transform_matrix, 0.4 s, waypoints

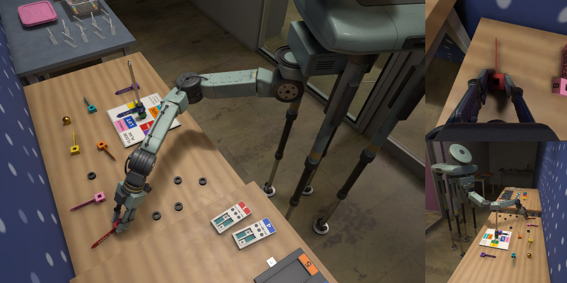R 850 334 30, 44 37 -82, 64 -77 0, 32. Base. Camera 589 793 944, -8 -65 -76, -99 11 0
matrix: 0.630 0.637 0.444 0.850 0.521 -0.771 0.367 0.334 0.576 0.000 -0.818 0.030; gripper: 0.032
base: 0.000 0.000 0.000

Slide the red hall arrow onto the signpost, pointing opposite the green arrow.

matrix: 0.630 0.638 0.444 0.850 0.521 -0.770 0.367 0.334 0.576 0.000 -0.817 0.030; gripper: 0.023
